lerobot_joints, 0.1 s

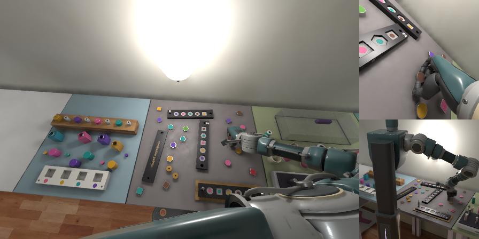R joints 13 69 -64 100 2 -34 86, 400 -341 -1, -1 0 -100, 99 -14 -1, 14, tips 17 27 106, 18 67 107, 6 44 71, -10 40 63, -21 39 57. Torso joints 826. Base. Camera 119 -17 753, 52 -9 -85, -17 -99 0
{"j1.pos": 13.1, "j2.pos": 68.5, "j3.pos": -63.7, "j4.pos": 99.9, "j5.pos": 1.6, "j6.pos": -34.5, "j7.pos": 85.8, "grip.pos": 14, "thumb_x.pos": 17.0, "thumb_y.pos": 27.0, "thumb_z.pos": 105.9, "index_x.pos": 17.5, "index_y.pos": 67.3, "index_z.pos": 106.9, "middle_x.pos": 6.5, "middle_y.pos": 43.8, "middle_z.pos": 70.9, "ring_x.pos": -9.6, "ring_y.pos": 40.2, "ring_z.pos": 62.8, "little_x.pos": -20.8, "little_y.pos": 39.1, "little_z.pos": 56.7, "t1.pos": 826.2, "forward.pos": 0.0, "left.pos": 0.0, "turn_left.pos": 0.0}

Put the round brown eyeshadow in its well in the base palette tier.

{"j1.pos": 13.2, "j2.pos": 68.6, "j3.pos": -63.7, "j4.pos": 100.0, "j5.pos": 1.7, "j6.pos": -34.5, "j7.pos": 85.8, "grip.pos": 0, "thumb_x.pos": 18.0, "thumb_y.pos": 32.8, "thumb_z.pos": 104.8, "index_x.pos": 18.5, "index_y.pos": 61.3, "index_z.pos": 106.0, "middle_x.pos": 6.5, "middle_y.pos": 43.8, "middle_z.pos": 68.6, "ring_x.pos": -9.6, "ring_y.pos": 40.2, "ring_z.pos": 60.1, "little_x.pos": -20.4, "little_y.pos": 40.1, "little_z.pos": 54.4, "t1.pos": 826.2, "forward.pos": 0.0, "left.pos": 0.0, "turn_left.pos": 0.0}
